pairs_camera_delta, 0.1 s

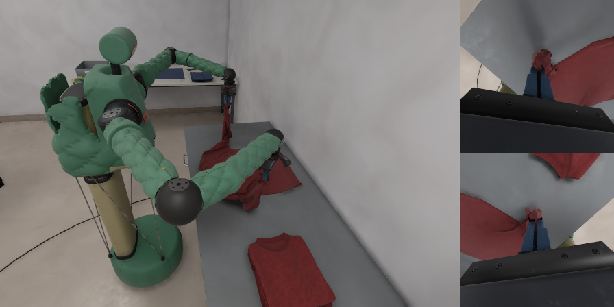R 163 110 1064, -6 81 59, -49 49 -72, 4. L -17 -371 1712, -5 81 58, 81 38 -45, 4. Base. Camera 1814, 5 -81 -58

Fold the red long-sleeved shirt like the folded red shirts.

R: position x=+1 y=-8 z=+5 rotation rx=+0.7 ry=-7.9 rz=-5.9 grip=-1 | L: position x=+5 y=+2 z=-8 rotation rx=-0.6 ry=+8.0 rz=+5.8 grip=-2 | base forward=+0 left=+0 turn_left=+0.0
